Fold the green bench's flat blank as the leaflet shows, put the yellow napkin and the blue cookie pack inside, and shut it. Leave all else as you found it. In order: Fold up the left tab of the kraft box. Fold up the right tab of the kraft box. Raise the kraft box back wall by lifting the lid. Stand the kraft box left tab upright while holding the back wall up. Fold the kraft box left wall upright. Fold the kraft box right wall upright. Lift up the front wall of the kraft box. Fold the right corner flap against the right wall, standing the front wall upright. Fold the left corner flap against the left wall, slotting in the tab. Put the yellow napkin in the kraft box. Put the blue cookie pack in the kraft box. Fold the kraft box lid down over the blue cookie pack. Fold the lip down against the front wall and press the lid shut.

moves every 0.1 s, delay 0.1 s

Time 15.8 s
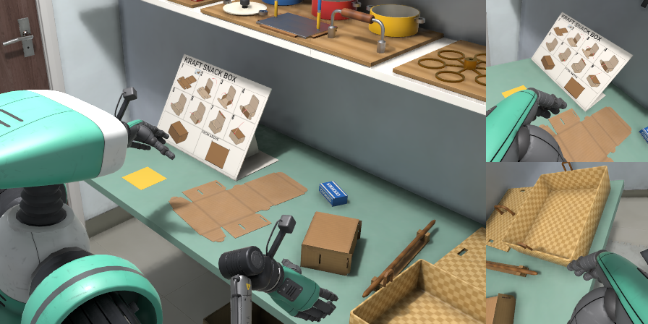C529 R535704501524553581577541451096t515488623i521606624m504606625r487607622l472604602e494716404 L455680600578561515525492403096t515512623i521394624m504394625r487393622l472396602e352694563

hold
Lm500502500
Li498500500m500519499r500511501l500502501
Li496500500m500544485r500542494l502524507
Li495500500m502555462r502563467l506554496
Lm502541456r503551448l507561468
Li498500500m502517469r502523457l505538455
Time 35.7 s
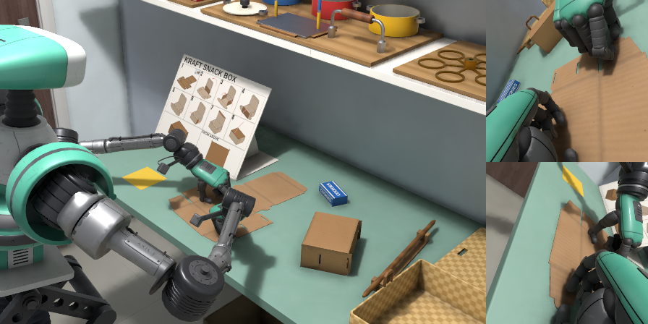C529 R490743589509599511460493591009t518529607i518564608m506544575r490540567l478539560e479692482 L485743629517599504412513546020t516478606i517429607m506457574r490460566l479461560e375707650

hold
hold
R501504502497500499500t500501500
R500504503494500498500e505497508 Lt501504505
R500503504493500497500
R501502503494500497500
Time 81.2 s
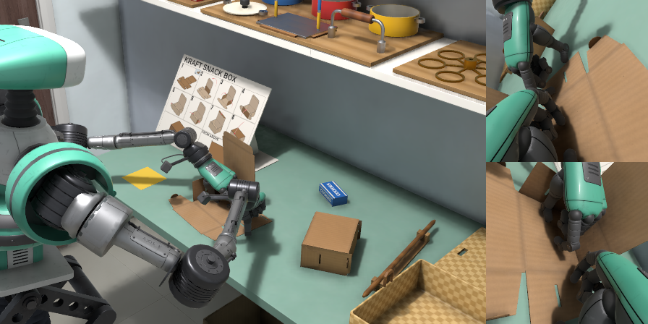C529 R506741603512599509502491600035t514512611i515581612m506544575r490540567l478539560e481695494 L489744628521597510428508569020t516478606i517429608m506457574r490460566l478461559e382703650

R499504505 Lt504505506
R500501504501500500500t503501501
R500496503502500500500t504501501
R500491503503500501500t504502500 Lt505504505
R500486504504500501500t505503500
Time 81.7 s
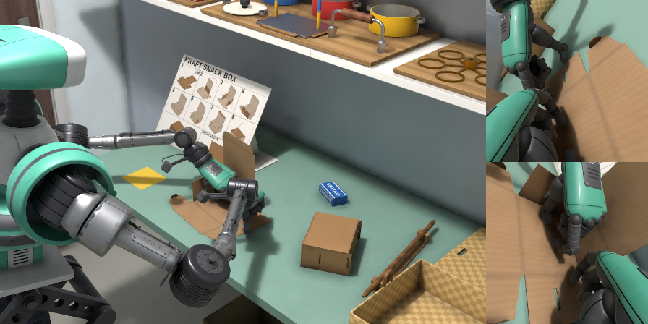C529 R505740603513599510502489599037t513510612i515581612m506544575r490540567l478539560e481695494 L489743628521597510428508569020t517478606i517429608m506457574r490460566l478461559e382703650

R499483506504502502500t505503499
R497482508503504503500
R496483509503508507500
R495485510504512510500t505503499 Lt504504505
R495489509505514512500t505503499
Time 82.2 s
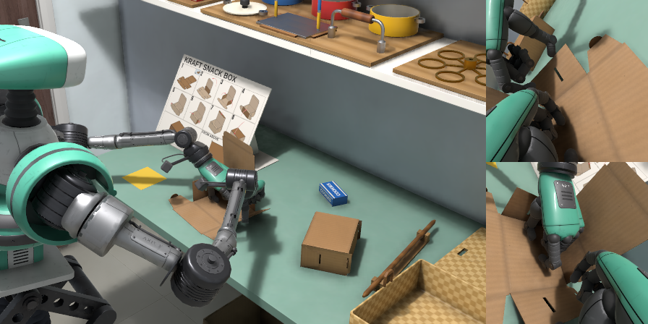C529 R504731605508598515510484598035t514512612i515581612m506544575r490540567l478539560e482693493 L489743628521597511428508569020t517478606i517429608m506457574r490460566l478461559e382703650

R496493508506515513500
R497496506506515512500
R498498505507515511500
R500499504508514511500t501499501
R501501502508513510500 Lt503504505
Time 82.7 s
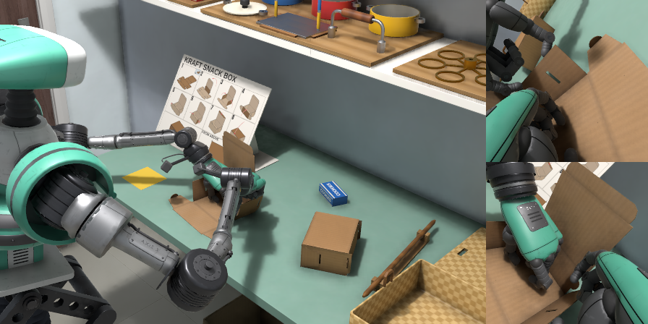C529 R502727608494596526537478590033t518514611i515581612m506544575r490540567l478539560e480696492 L489743628521597510428508569019t517478606i517429608m506457574r490460566l478461559e382703650

R502504501506510508500t499499501
R502507501504507505500t499499500
R501508503502505503500t499499500
R499507504501503502500t499499500
R498504505502502502500t499499500
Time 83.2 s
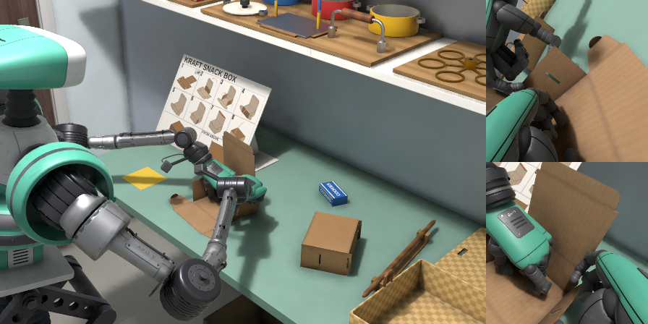C529 R501729609489593536552475582035t517512612i515581612m506544575r490540567l478539560e477700490 L489744628521597510428508569020t517478606i517429608m506457574r490460566l478461559e382703650

R498501506502502501500t499500500
R499500505501502501500t499500500
R501501503
hold
hold
R502502501500500500500
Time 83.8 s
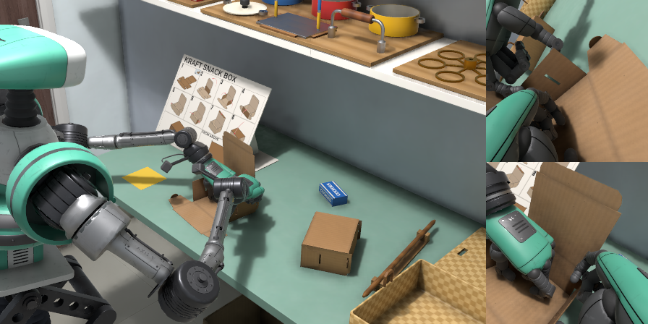C529 R500729610488592538554474580036t515512612i515581612m506544575r490540567l478539560e476701490 L489744628521597510428508569020t517478606i517429608m506457574r490460566l478461559e382703650

hold
R500501504 Lt503503504
R498501506
R497501507
R498501506
R499501505
R499501505
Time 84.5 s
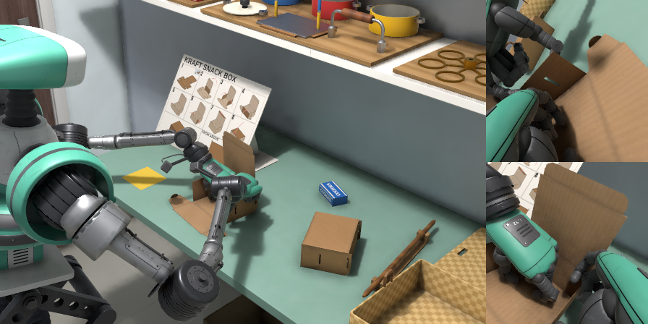C529 R498729612488592538554474580036t514512612i515581612m506544575r490540567l478539560e476702492 L489744628521597510428508569019t517477605i517429608m506457574r490460566l478461559e382703650

Rt502501499
R501502503t503501499
Rt504501499
Rt505501500
hold
Rt505502500
R500501503t505502500
R501501499500501500500t506498506i500505507e501497495
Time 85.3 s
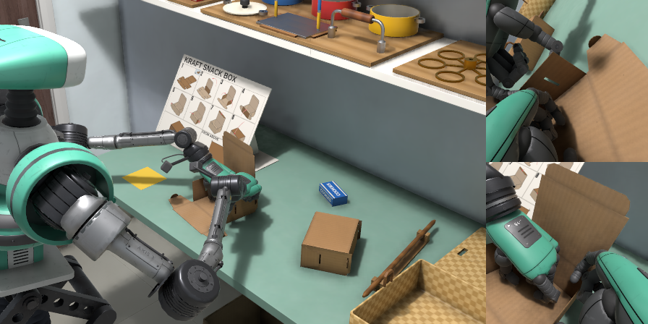C529 R498729612488592538554474580036t513512611i515581612m506544575r490540567l478539560e476702492 L489744628521597510429508569019t517477605i517429608m506457574r490460566l478461559e382703650

R501502491500502498500t507498507
R496502482501504494500
R486499477503506490500t502498503
R477496477504509488500t497498501 Lt503504506
R471497479505510488500t495498500
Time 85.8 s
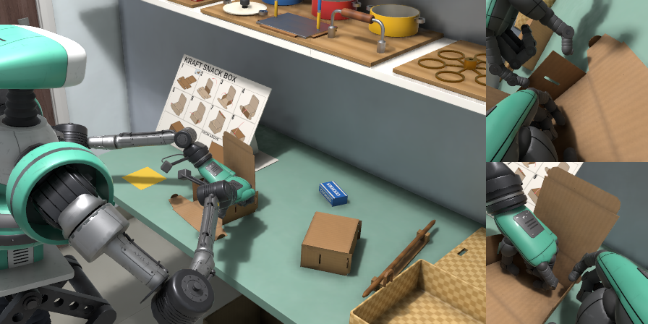C529 R494728605500591541556466576041t520509619i515586619m506544575r490540567l478539560e473702485 L489744629521597510428508569019t517477605i517429608m506457574r490460566l478461559e382703650

R467504486504510489500
R465514495504510491500
R470519501503508493500 Lt503505506
R481519503501505496500
R493517502
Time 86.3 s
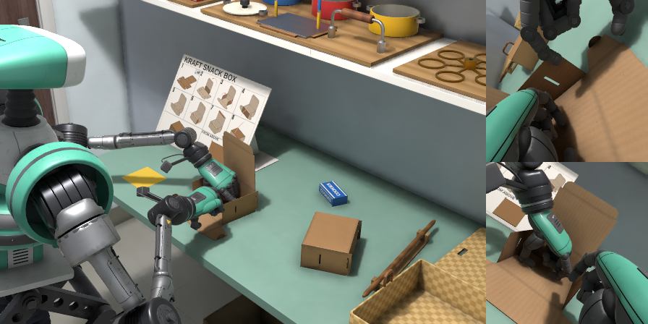C529 R478732600522586545560452564043t515507618i515586619m506544575r490540567l478539560e458714479 L489744628521597510429508569019t517477605i517429608m506457574r490460566l478461559e382703650

R499516502500501500500
R502512501
R502507501
hold
Rt500498500
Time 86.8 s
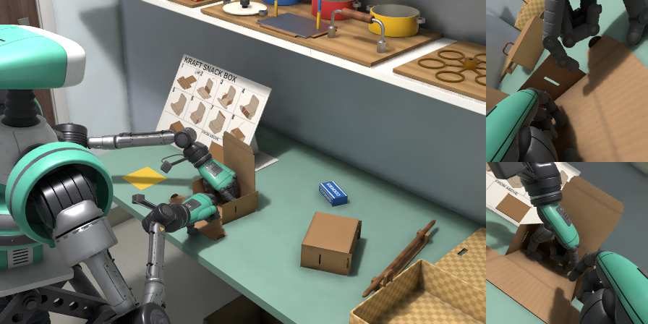C529 R477736601523586545560451563040t515510618i515586619m506544575r490540567l478539560e454716479 L489744628521597510429508569019t516477605i517429608m506457574r490460566l478461559e382703650

hold
Rt500497500
R504505504t500496500 Lt504505506
R506505507
R508505509
R510505509t500496501
R509505506
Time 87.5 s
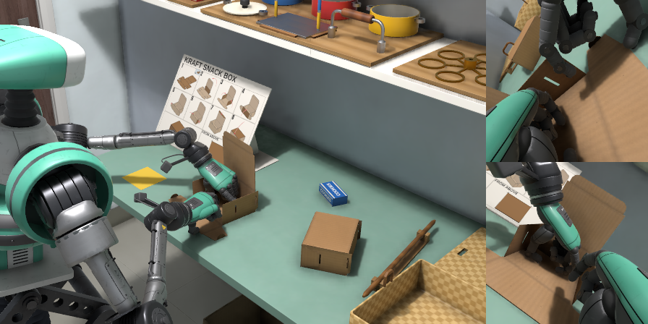C529 R478736602523586545560451563042t515507617i515586619m506544575r490540567l478539560e454717480 L489744628521597510429508570019t516477605i517429608m506457574r490460566l478461559e382703650

R507504504
R506502503500501499500t500500501e502500501
R505498503501501498500t500501501e501500500
R504494502503500497500e500500498 Lt505505505
R504489502504500496500t499504500e498500497
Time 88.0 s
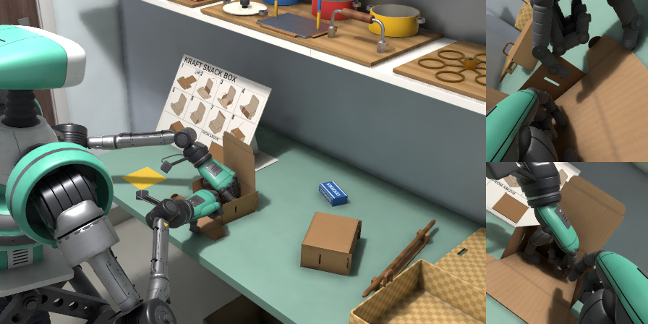C529 R479735603524586545560451563047t516503619i515586619m506544575r490540567l478539560e456717482 L489744628521597510429508570019t516478605i517429608m506457574r490460566l478461559e382703650

R505484503506500495500e499499498
R508480505506500494500t499506499
R511481506506500494500t499507499 Lt505504505
R513484508506501494500t499508498
R512490508506501495500t498508498
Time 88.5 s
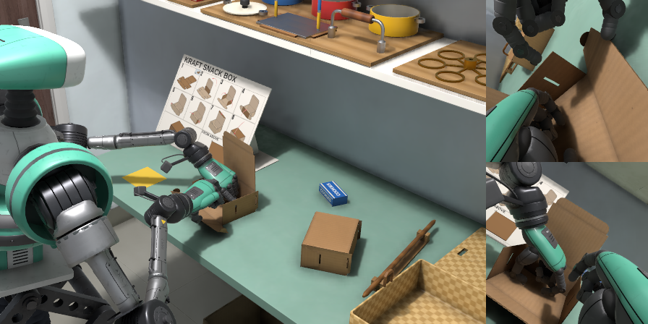C529 R481725604530580552555441558045t516504619i515586619m506544575r490540567l478539560e455716481 L489744628521597510429508570019t516477605i517429608m506457574r490460566l478461559e382703650

R511495508
R508500506502500498500t498503500
R506502504
Rt498499501
Rt499497501
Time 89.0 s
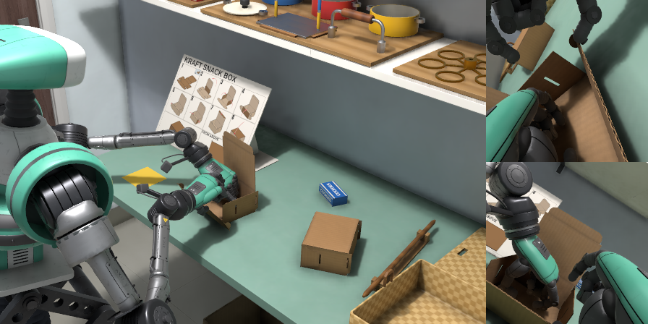C529 R483722606534576556553436555037t515513617i515586619m506544575r490540567l478539560e455717482 L489744628521597510429508570019t517477605i517429608m506457574r490460566l478461559e382703650

hold
R503502497499501502500t500496500i500494491
R501498487498502505500i501489488
R501497481496504509500i502489490
R502501482494506514500t500504498i500500501r500500499l500500499
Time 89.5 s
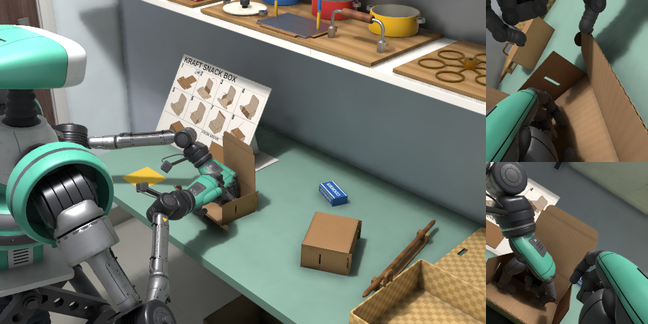C529 R483721602531578554557439555037t515508617i516577609m506544575r490540567l478539560e455716480 L489744629521597510429508570019t517477605i517429608m506457574r490460566l478461559e382703650

R505506486492507516500t500510494i500498499m500500498r500500498l500500498
R506508488492507517500t500502497i500497499m500500499r500500499l501500500
R505509488492507517500t501504492i500499497m500500501e508496503
R505509487492508517500t502507493i501497499m500500501r500500501
R504511485492509516500t500507499i501491497m500500499r500500499l500500499
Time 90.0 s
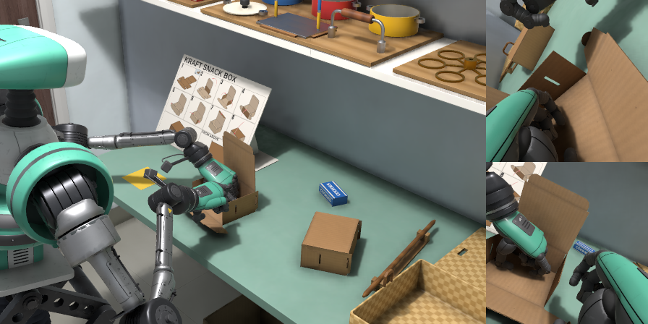C529 R483724594514590541577464552028t516515610i516574608m506544574r490540565l479539560e458714479 L489744629521597510429508570019t517477605i517429608m506457574r490460566l478461559e382703650

R501516484493510516500t501515499i503481493m500500497r500500497l500500498
R498521483495512515500t501502499i500501501m500500501r500500501l500500501 Lt504505505
R495525481496514513500t501504496i500500501m499500500r500500501l500501500
R494526481496514512500t500495499i498510504m500500502r500500502l500500501
R494524483496513511500i499505501
